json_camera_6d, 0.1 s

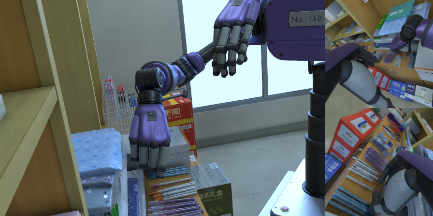R -13 227 1225, -1 95 31, 7 31 -95, 18, tips 28 47 197, 30 108 198, 11 76 130, -18 71 115, -38 68 104. L 246 -160 1241, 12 94 32, 58 -32 75, 168, tips 26 19 216, 37 -182 218, 7 -183 219, -22 -184 213, -49 -181 180. Camera 1451, -12 -94 -32
{"right": {"position": [-0.013, 0.227, 1.225], "rotation": [0.997, -0.012, 0.070, 0.070, 0.314, -0.947], "gripper": 0.018, "thumb": [0.028, 0.047, 0.197], "index": [0.030, 0.108, 0.198], "middle": [0.011, 0.076, 0.130], "ring": [-0.018, 0.071, 0.115], "little": [-0.038, 0.068, 0.104]}, "left": {"position": [0.246, -0.160, 1.241], "rotation": [-0.806, -0.093, 0.585, 0.580, -0.325, 0.747], "gripper": 0.168, "thumb": [0.026, 0.019, 0.216], "index": [0.037, -0.182, 0.218], "middle": [0.007, -0.183, 0.219], "ring": [-0.022, -0.184, 0.213], "little": [-0.049, -0.181, 0.180]}}

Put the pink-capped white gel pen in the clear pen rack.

{"right": {"position": [-0.012, 0.231, 1.225], "rotation": [0.997, -0.009, 0.070, 0.070, 0.310, -0.948], "gripper": 0.010, "thumb": [0.029, 0.054, 0.196], "index": [0.031, 0.105, 0.198], "middle": [0.011, 0.076, 0.130], "ring": [-0.018, 0.071, 0.116], "little": [-0.037, 0.069, 0.104]}, "left": {"position": [0.246, -0.160, 1.241], "rotation": [-0.806, -0.093, 0.585, 0.580, -0.325, 0.747], "gripper": 0.168, "thumb": [0.026, 0.019, 0.216], "index": [0.037, -0.182, 0.218], "middle": [0.007, -0.183, 0.219], "ring": [-0.022, -0.184, 0.213], "little": [-0.049, -0.181, 0.180]}}
